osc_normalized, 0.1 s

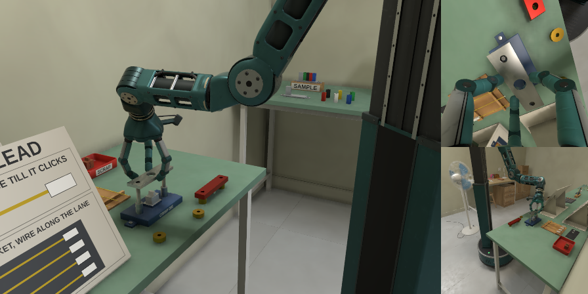R 389 -319 103, -2 0 -100, 27 96 -1, 48, tips 0 -29 152, 32 18 153, -26 15 152. Base. Camera 512 648 514, -29 -90 -34, -95 31 1

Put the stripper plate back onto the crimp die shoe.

[0.003, 0.000, -0.049, 0.000, 0.000, 0.000, 0.56, 0.000, 0.000, 0.000, 0.000, -0.007, -0.001, 0.000, 0.000, 0.000, 0.000, 0.000, 0.000]
